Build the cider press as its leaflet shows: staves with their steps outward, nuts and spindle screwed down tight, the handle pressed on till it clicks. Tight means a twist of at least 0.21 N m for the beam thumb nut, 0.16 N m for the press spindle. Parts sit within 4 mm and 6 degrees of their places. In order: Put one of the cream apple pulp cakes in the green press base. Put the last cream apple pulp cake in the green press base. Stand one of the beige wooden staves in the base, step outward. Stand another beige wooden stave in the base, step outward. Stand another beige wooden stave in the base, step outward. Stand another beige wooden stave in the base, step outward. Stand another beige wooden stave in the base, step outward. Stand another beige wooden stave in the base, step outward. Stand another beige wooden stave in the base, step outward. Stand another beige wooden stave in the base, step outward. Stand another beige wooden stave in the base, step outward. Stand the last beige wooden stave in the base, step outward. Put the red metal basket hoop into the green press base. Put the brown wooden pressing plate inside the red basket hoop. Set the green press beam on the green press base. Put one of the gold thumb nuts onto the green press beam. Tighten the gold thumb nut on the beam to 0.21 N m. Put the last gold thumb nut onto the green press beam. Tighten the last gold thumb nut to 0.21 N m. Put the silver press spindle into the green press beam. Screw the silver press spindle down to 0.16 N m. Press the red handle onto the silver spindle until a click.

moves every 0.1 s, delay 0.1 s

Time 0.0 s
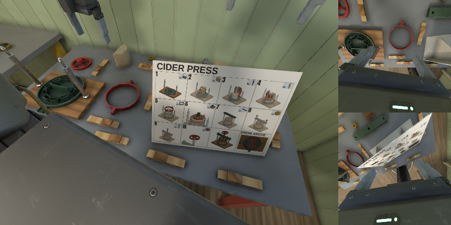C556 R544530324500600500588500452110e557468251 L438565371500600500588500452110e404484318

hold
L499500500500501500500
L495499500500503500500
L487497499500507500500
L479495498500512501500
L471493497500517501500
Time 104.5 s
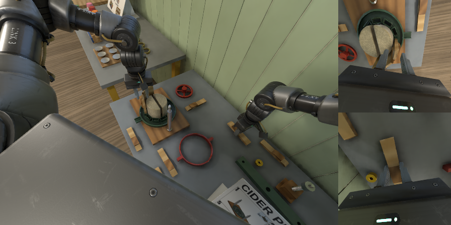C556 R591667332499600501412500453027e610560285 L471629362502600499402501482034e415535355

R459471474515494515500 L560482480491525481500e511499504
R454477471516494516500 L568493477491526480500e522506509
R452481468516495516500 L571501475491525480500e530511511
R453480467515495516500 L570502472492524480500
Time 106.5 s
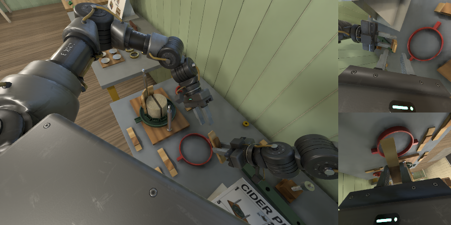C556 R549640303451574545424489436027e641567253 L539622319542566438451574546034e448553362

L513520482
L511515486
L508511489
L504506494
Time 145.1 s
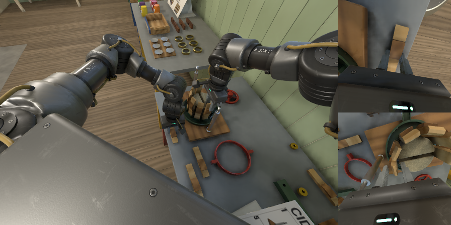C556 R549635351501600500478500597034e573541299 L506671337500600499403500476027e457573359

R508456500498515506500 L514464493496486490500
R514466498496526510500 L522473488493479486500
R525478496494534512500 L531482484491474483500
R530487491491536512500 L538486483490473482500
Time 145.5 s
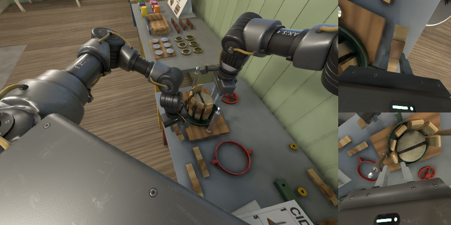C555 R553621351491600498500502600034e579535297 L512660335514599495411511457027e452568361

R532493484489536511500e543505488 L540487481490472483500
R529495476487535511500e546503484 L541485479490471483500
R523496470486534511500e550507480 L540483478490471483500
R519497465484533512500e553510476 L540482479489471483500
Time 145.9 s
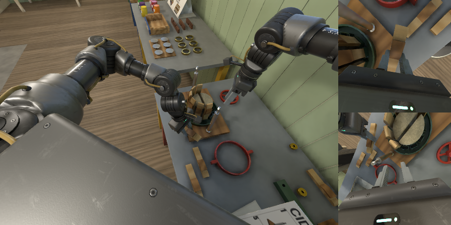C556 R564619344474596492544519588034e596536292 L526655327538592492436520425027e447574359

R515497462483533513500e553514472 L540480480488472483500
R512497461483532513500e554518467 L539478480488473483500
R510497460483532512500 L538477480487473483500
R509497459483531512500 L537476480487473483500
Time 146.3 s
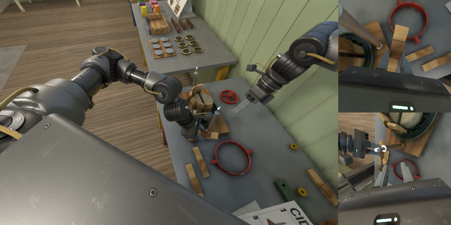C556 R569618330454588488571544555034e616541281 L541647319559581497472517405027e448581357

R509496459482532513500 L537475481486473483500e515526489
R508497462483530512500 L535476482487475483500e517527486
R506498475488520508500 L523484488491483489500
R502499488 L509493494496492495500
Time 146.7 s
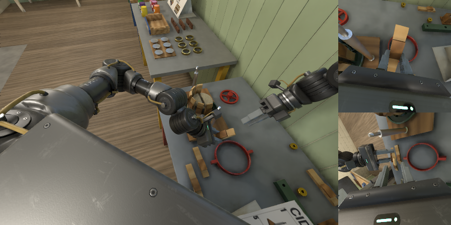C556 R572616314437577492576564510034e637554261 L555638312575566508510500401027e454592353

hold
R497500501 L498500502500500499500
hold
hold
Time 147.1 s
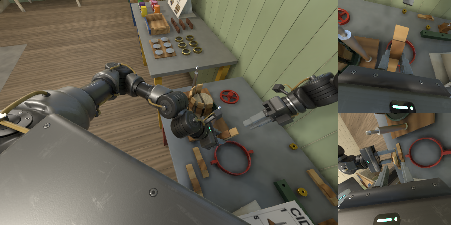C556 R573616314436576492576565508034e638555260 L556637312576565509512499401027e455593352

hold
hold
R491510500500500501500
R483521499
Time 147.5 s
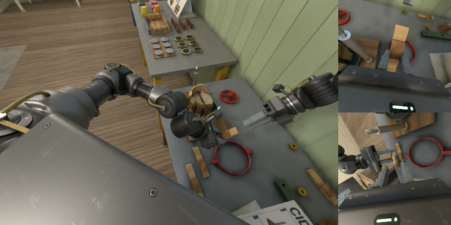C556 R572617314436576492576565509034e637555261 L556637312576565509512499401027e454593352

R479526497500500502500
R481523498
R485517498
R488512498
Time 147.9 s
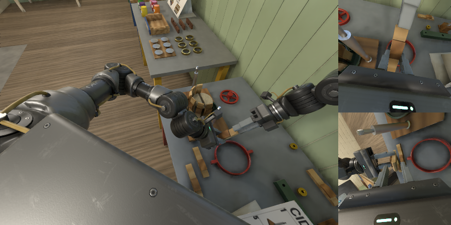C556 R565625313434575492574566508034e636562262 L556638312576565509512499401027e454593352

R493507499
hold
hold
hold
R500500500500500500466
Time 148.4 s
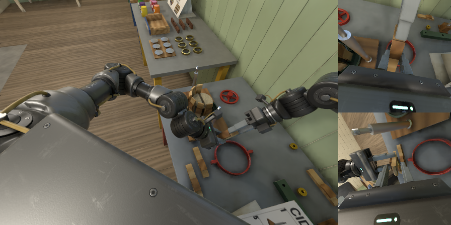C556 R563628313434575492574566509034e635564263 L556638312576565509512499401027e454593352

hold
hold
hold
hold
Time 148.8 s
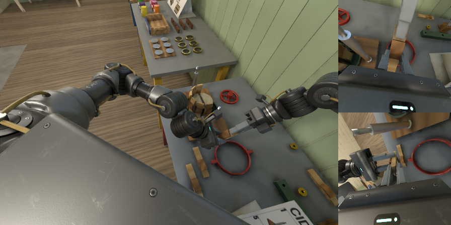C556 R563628313434575492574566509011e635564263 L556637312576565509512499401027e454593352

hold
hold
hold
L500500500500500500519
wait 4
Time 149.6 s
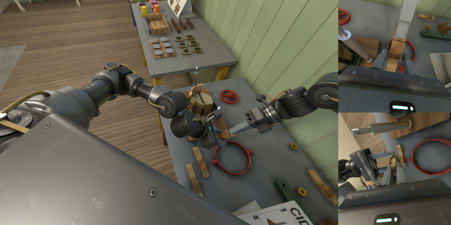C556 R563628313434575492574566509011e635564263 L556637312576565509512499401046e454593352

L500500499
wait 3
R510508501502495499500 L490491499
R519515504505489498500 L481484498
R521513507510479496500 L482485499
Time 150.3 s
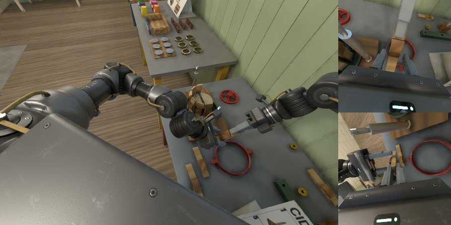C556 R565630313435575490574566512011e634564263 L554636311576565508512499401046e454593352

R515505511514470495500
R508497515516464494500e471465535
R504492518515463494500 L500500500
R502488520515463493500
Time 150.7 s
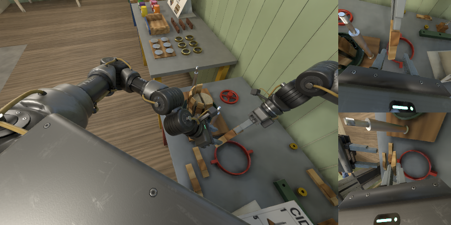C556 R570631317445581481565556551011e628557272 L551633311576565509512499401046e452589354

R500486521515463493500 L500499499
R499485522515464493500
R499484524514464493500
R498483525514463493500
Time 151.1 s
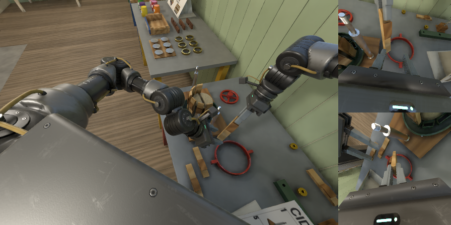C556 R570626326464590475536538585011e613543284 L551633311576565509512499401046e453589354

R496483527513463493500
R494483527513464492500
R493484529514464492500
R490484530514463494500e461473506
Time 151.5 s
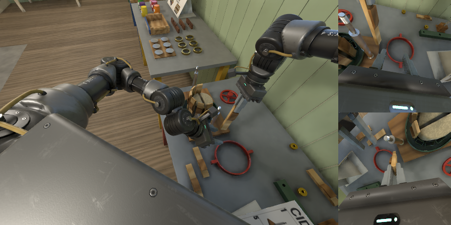C556 R569620336484596479494520598011e595532291 L551633311576565509512499401046e453589354

R487486530513462496500e466479504
R485490529513461497500e473489504
R484497528513462498500e481500505
R482510527510467499500e483514507
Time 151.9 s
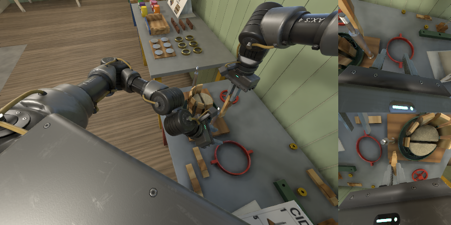C556 R564615347497600492447506585011e582524294 L551633311576565509512499401046e453589354

R481522524508475499500e482524510
R484532516504485499500e484531510
R490531510e491529507
R496521503
